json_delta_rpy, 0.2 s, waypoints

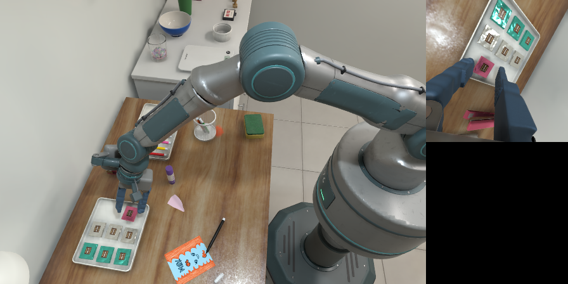R 761 172 64, 30 31 -90, 91 21 37, 45. Camera 437 478 867, 10 -58 -81, -99 -16 0

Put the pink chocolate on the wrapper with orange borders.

{"arm": {"position": {"x": 7.3, "y": 2.1, "z": 2.3}, "rotation": {"roll": 6.1, "pitch": 9.8, "yaw": -9.3}}}
